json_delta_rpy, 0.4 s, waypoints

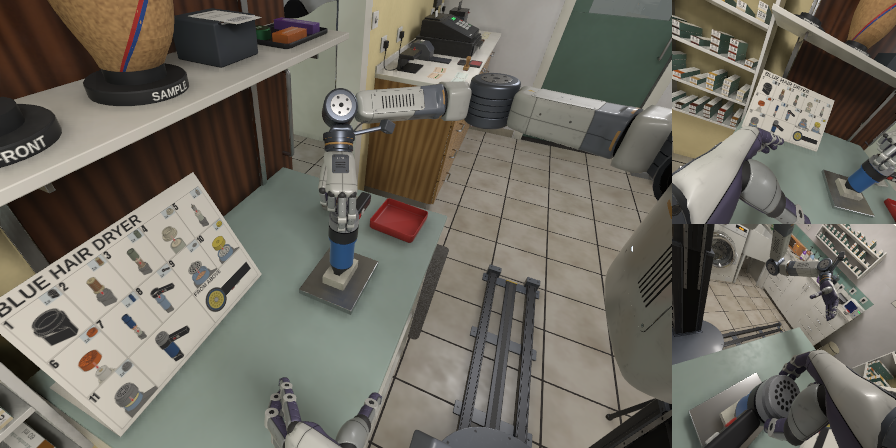R 600 -96 209, 0 0 -100, -47 88 0, 58, tips 16 10 125, 24 83 125, 6 83 126, -10 43 56, -22 42 51. L 449 275 233, 30 -82 -50, -94 -34 0, 96, tips 15 12 123, 21 -106 124, 4 -106 125, -13 -107 122, -28 -104 102. Base. Camera 364 458 688, 32 -70 -64, -90 -44 3

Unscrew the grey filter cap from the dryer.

{"right": {"position": {"x": -0.3, "y": 0.7, "z": -0.1}, "rotation": {"roll": -0.2, "pitch": 0.3, "yaw": 30.1}, "grip": 0.47, "thumb": {"thumb_x": -0.2, "thumb_y": 3.0, "thumb_z": 0.0}, "index": {"index_x": -0.1, "index_y": -1.1, "index_z": 0.0}, "middle": {"middle_x": 0.7, "middle_y": -2.1, "middle_z": 0.1}, "ring": {"ring_x": -0.5, "ring_y": 0.6, "ring_z": 0.1}, "little": {"little_x": 0.3, "little_y": 0.0, "little_z": -0.1}}, "left": {"position": {"x": 0.0, "y": 0.6, "z": 0.0}, "rotation": {"roll": -0.1, "pitch": 0.0, "yaw": 0.0}}, "base": {"forward": 0.0, "left": -0.2, "turn_left": 0.0}}
